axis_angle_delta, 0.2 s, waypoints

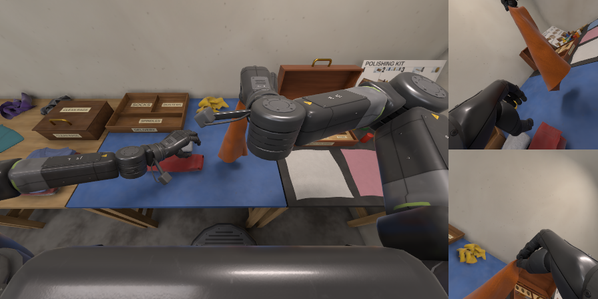R 417 -55 376, 62 0 -79, 79 -1 62, 0, tips 14 38 126, 21 50 125, 5 53 127, -12 47 122, -28 48 110. L 407 123 146, 37 -31 -88, -67 57 -48, 39, tips 15 -19 125, 21 -74 126, 4 -74 126, -13 -74 121, -27 -77 109. Base. Head 0 54. Camera 67 1 623, 58 0 -82, 0 -100 0

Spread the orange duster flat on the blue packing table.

right position: -1.1 0.0 -0.2; rotation: -0.01 0.12 -0.99 11.1; thumb: 0.4 2.6 -1.0; index: 0.0 -1.3 -0.5; middle: -0.1 -0.9 -0.5; ring: 0.0 0.0 0.0; little: 0.0 0.0 0.0
left position: -0.2 0.4 0.1; rotation: -0.40 -0.57 0.72 0.1; gripper: 4.0; thumb: 0.0 0.0 0.0; index: 0.0 0.0 0.0; middle: 0.0 0.0 0.0; ring: 0.0 0.0 0.0; little: -0.1 0.1 0.0
base: 0.1 0.0 0.0
